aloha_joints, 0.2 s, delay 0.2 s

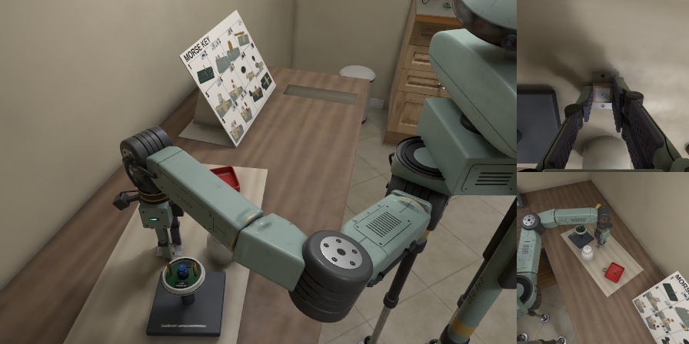R joints -54 105 82 95 75 97 -42, 743 48 31, 0 0 -100, -1 -100 0, 24. Torso joints 569. Base. Camera 553 578 664, 0 -77 -63, -100 0 0
[-0.949, 1.827, 1.424, 1.650, 1.301, 1.691, -0.725, 0.20, 0.569, 0.000, 0.000, 0.000]

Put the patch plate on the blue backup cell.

[-0.944, 1.854, 1.399, 1.624, 1.275, 1.719, -0.716, 0.13, 0.569, 0.000, 0.000, 0.000]
